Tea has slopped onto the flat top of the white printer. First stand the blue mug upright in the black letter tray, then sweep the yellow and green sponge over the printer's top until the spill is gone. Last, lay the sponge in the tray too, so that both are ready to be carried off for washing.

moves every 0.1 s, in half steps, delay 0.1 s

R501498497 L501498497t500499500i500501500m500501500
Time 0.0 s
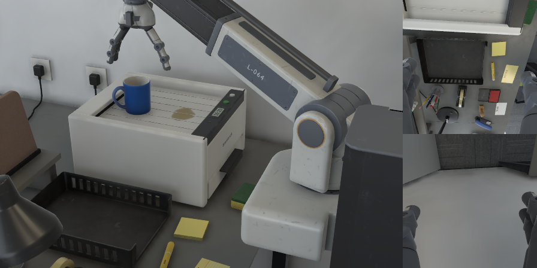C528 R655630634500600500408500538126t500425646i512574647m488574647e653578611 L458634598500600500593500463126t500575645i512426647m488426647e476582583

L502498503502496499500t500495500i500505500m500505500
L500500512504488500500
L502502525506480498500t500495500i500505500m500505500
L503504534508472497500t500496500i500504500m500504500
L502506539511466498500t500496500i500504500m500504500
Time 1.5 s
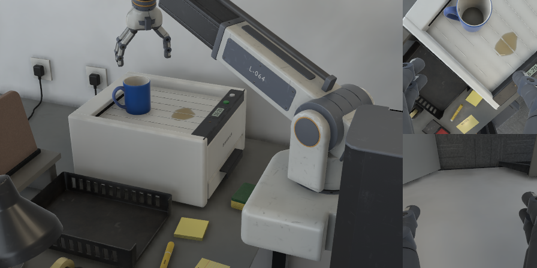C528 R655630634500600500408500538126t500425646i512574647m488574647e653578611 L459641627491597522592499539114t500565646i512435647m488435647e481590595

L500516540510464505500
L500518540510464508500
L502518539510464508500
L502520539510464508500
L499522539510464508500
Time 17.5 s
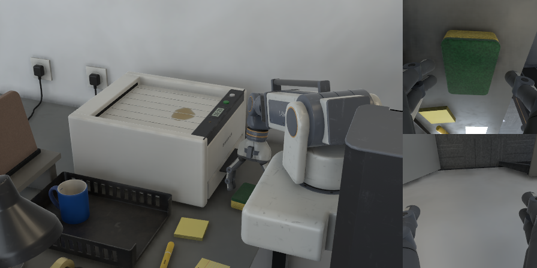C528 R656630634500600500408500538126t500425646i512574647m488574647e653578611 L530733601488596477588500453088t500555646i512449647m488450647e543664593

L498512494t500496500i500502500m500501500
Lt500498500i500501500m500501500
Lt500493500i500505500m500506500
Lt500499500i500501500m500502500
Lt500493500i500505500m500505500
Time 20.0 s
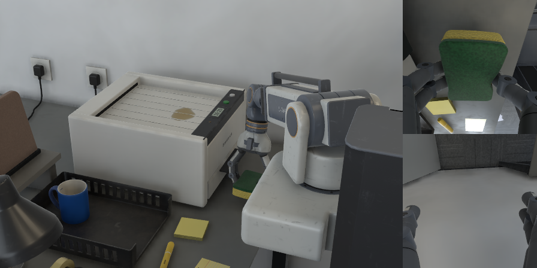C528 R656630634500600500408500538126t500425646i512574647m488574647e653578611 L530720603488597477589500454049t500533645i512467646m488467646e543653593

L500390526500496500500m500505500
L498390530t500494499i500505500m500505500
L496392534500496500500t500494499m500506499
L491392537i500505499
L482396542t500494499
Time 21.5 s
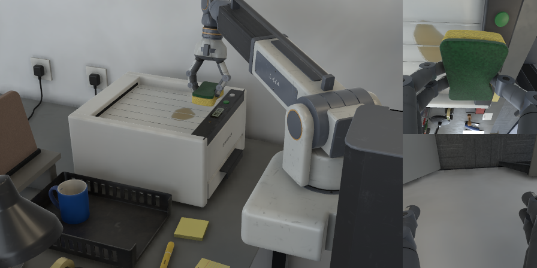C528 R656630634500600500408500538126t500425646i512574647m488574647e653578611 L498675644490596475592499461045t500531645i512469646m488469646e513618635

L466548524
L487534509
hold
L501500497m500505500
hold
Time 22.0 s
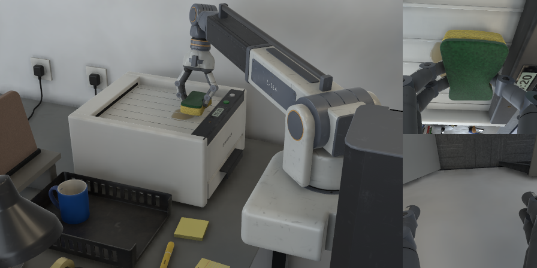C528 R656630634500600500408500538126t500425646i512574647m488574647e653578611 L493683648490596476592500462044t500531645i512469646m488470646e508624639

hold
L501510497500498500500
L502524496
L503524498t500495499i500504500
L500514500m500504499
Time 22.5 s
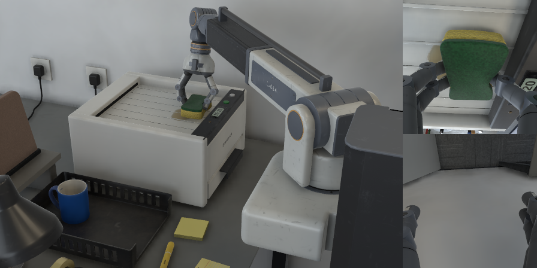C528 R655630634500600500408500538126t500425646i512574647m488574647e653578611 L493687647490596475593500462044t500531645i512469646m488470647e509628639

L478506507
L457502514t500496500
L444500520
L443498515i500503500m500503500
L442498492t500495499i500502500
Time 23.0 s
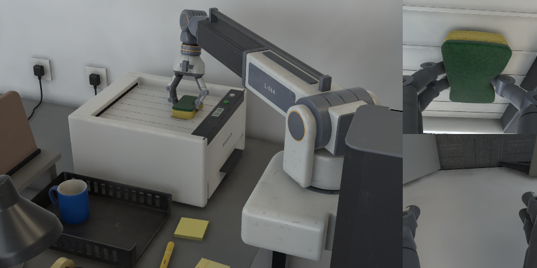C528 R656630634500600500408500538126t500425646i512574647m488574647e653578611 L483688651490596475593500463045t500532646i512470646m488471646e500629643

L447498470t500495499m500502500
L484498465
L524498470
L549498476
L554498477t500495499i500504499m500504499
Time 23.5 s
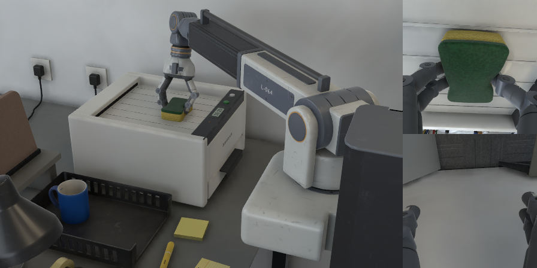C528 R655630634500600500408500538126t500425646i512574647m488574647e653578611 L482688645490597476593500462046t500532645i512469647m488469647e499629637

L554498480t500494499m500505499
L549496480i500505499
L532484487t500494499m500506499
L512474492
L502478499m500505499
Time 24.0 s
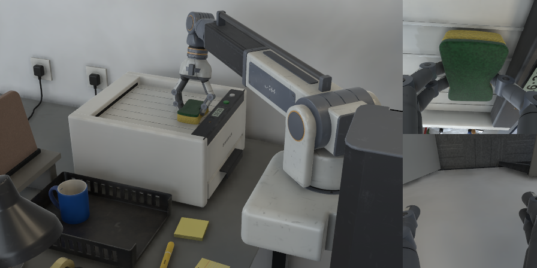C528 R656630634500600500408500538126t500425646i512574647m488574647e653578611 L491686641490596476593500462045t500531645i512469647m488470647e507627633

Lt500495499
Li500504499
L501496497t500496499m500503499
Li500503500m500503500
hold
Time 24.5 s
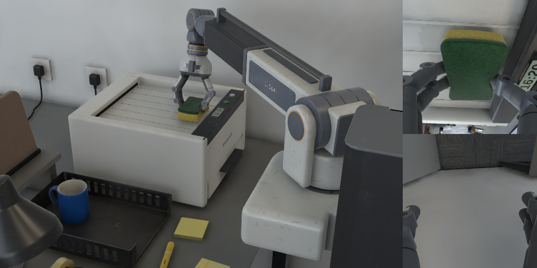C528 R656630634500600500408500538126t500425646i512574647m488574647e653578611 L491685642490596476593500462045t500532645i512469646m488470646e507626633

Lt500495499
L501496497t500494499i500505499m500505499
hold
hold
L496480486
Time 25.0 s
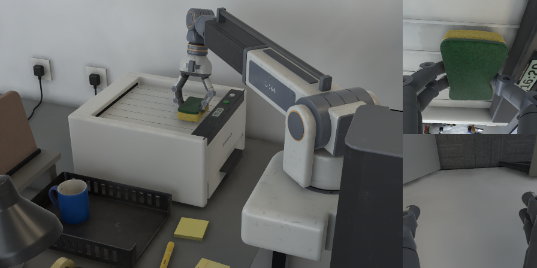C528 R656630634500600500408500538126t500425646i512574647m488574647e653578611 L491685641490596476593500462045t500531645i512469647m488469647e507626633

L488462474t500495499
L475452450i500504499
L461454428
L452462412m500504499
L449470407t500496499
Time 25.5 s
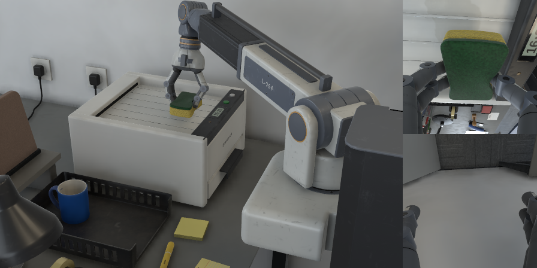C528 R656630634500600500408500538126t500425646i512574647m488574647e653578611 L483675628490597476593500462045t500531645i512469646m488470647e501618620

L447478403
L447484403500500500500
L447490403t500494499
L447496403i500504499m500505499
L446506406t500493499i500505499
